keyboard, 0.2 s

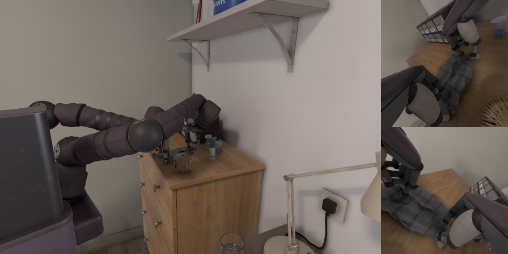R 2 383 986, -3 100 9, -57 -9 82, 0, tips 15 33 141, 15 47 142, 7 37 66, -9 37 57, -23 35 52. L -108 394 903, 7 100 3, 3 3 -100, 9, tips 15 -24 140, 15 -60 141, 7 -35 79, -9 -32 70, -23 -31 63. Camera 410, 0 26 97, 100 0 0

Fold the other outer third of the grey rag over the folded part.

L> a1 x6 thumb 0 -2 0 index 0 3 0
